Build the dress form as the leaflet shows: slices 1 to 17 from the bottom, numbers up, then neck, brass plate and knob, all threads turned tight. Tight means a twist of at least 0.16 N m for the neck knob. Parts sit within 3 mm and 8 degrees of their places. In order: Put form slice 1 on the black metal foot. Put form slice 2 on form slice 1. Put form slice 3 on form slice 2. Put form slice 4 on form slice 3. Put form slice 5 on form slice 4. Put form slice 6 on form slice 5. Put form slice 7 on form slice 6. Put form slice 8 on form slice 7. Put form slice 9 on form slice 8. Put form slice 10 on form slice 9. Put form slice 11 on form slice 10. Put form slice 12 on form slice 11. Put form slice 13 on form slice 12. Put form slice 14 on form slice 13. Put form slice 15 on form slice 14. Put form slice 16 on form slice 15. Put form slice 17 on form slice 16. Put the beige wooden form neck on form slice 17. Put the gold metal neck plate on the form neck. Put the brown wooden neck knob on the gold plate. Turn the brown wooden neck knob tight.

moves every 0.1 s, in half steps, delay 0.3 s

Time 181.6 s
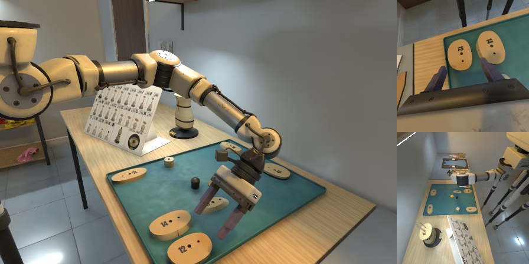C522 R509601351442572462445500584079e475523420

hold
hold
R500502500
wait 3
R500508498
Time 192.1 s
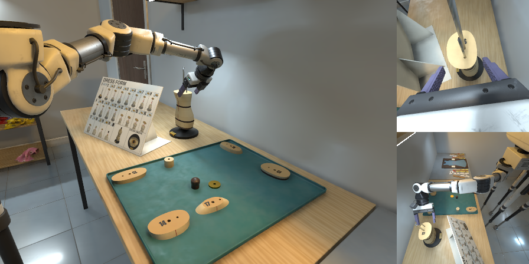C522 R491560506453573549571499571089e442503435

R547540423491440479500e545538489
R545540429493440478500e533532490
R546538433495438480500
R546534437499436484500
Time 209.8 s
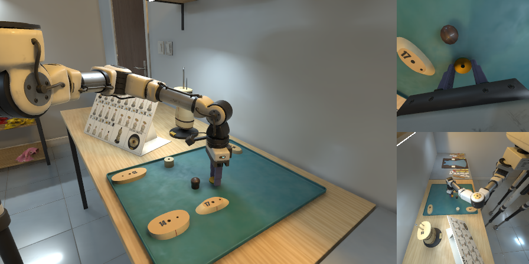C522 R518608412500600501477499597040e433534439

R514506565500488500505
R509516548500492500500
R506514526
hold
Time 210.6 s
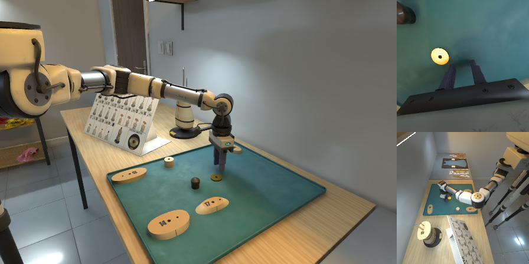C522 R522609431500600500467500594035e433534439

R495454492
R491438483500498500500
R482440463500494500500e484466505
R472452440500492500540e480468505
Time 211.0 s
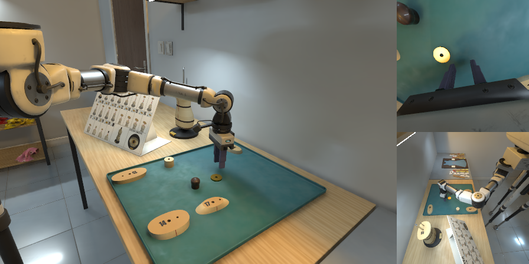C522 R521604430500600500467500594035e432532440

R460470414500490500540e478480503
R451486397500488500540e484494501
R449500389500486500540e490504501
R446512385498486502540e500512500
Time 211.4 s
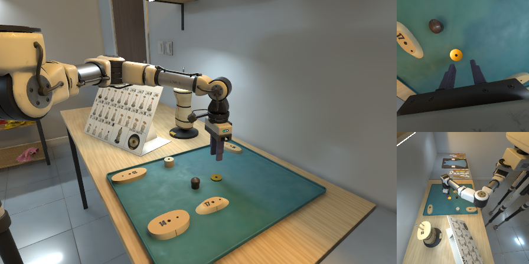C522 R516594418500600501462500592035e428526441

R446518387498486502539e508512499
R446518387500486500500e520512497
R446522387500486500500e528520496
R449524393498486500500e538524492
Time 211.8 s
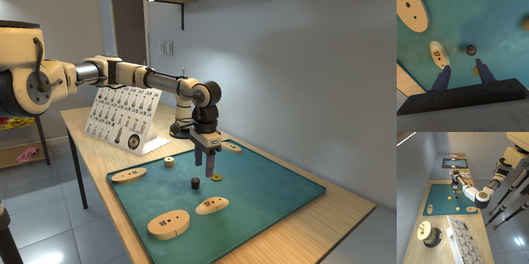C522 R504595394500600501452499588074e428527441

R456522411498488500500e539524489
R465516428498490500500
R475512450
R486506469500496502500
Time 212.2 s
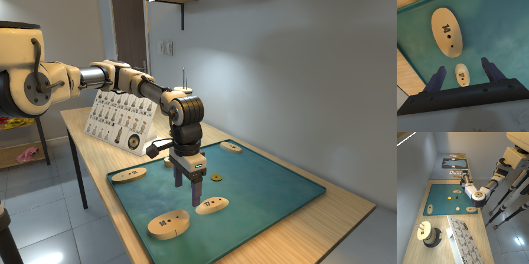C522 R494600371501600501444500583084e435532439

R493504486500498502500
hold
hold
hold
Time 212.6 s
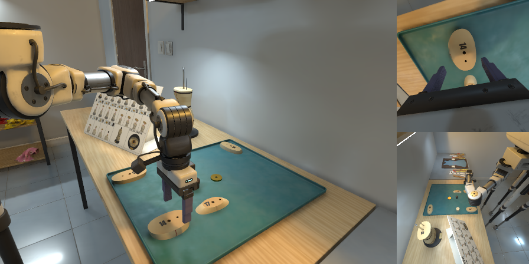C522 R490602363500600501441500581084e440535438

R498504500
R494512498500502500500
R490524495500504500500
R486534493500506500500
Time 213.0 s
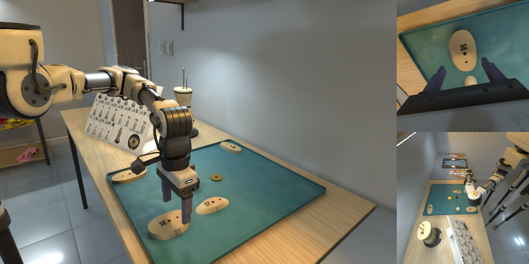C522 R490602363500600500441500581084e440535438

R486538495500506500500
R490536497500504500500
R494528496
R496520498
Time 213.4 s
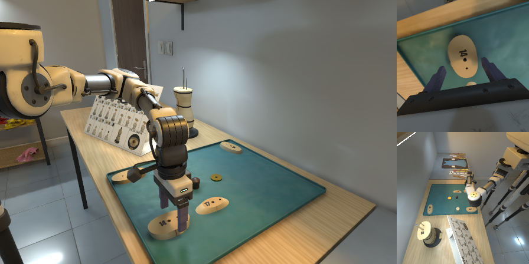C522 R487609362500600501444500583084e439538438

hold
R500502500
R500502500500500500484
hold
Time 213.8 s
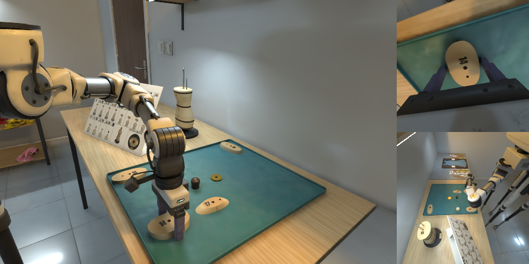C522 R486613362500600501445500583084e438541437

hold
hold
hold
hold
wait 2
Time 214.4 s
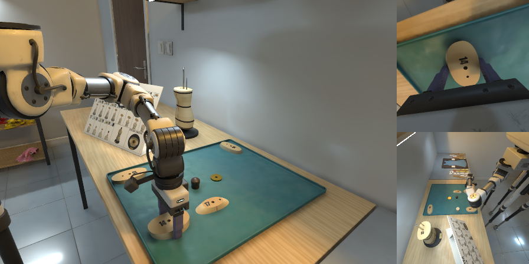C522 R486613362500600500445500583071e438541437

R498502506500506500500
R499500512500514500500
R495502522500522500500e486474505
R494502532502532502500
R493502545502544500500
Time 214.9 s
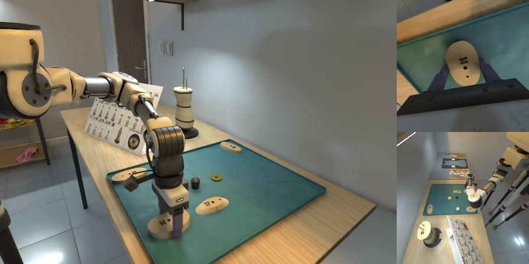C522 R486613363501600500449500586070e437540438

R492502555500556500500
R488502567500566500500
R487504573502572502500
R487504575504576500500e456436503
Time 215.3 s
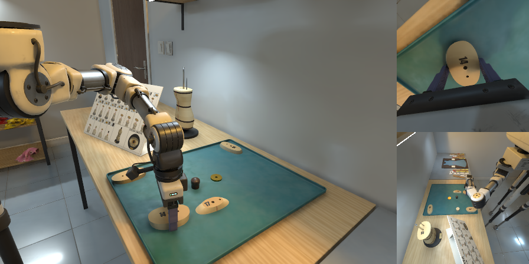C522 R485613371501600499478501598070e429531440

R489504575502578500500
R489504577502576500500
R489504577502576500500
R489504575502578500500e468454494
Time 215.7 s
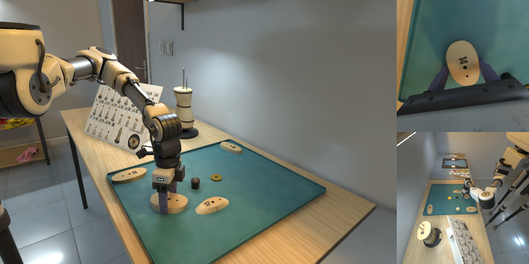C522 R482613387500600499533500594070e418518441

R493504571502578500500e478458493
R502504564502576498500e489470493
R514504555502576498500
R521504549502576498500
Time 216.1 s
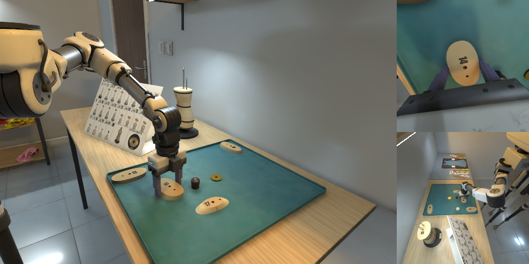C522 R480613403500600500579501562070e411509440

R525504542502576498500
R525504540502568498500e516494499
R527504538502560498500e514496501
R539504542500552498500e520508503
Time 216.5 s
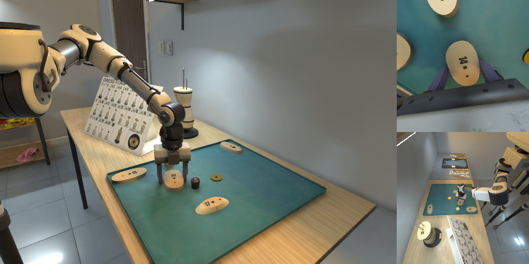C522 R483612413500600500599500511070e411506439

R553504545500542498500e528516504
R555504540500532498500e536514502
R550504529500524498500
R539504515500514498500
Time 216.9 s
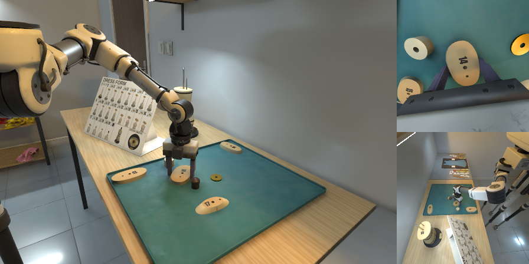C522 R491612422500600501596501472070e416507440

R528504504
R516504499
R508504497
R504504498500500498500
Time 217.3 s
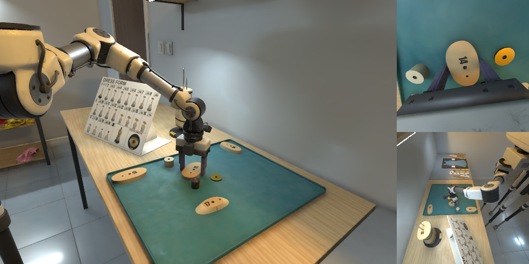C522 R499612426500600501592501461070e422509440

hold
R502504498498500496500
R506500496493500486500
R510494493490500475500
R519492489488500469500
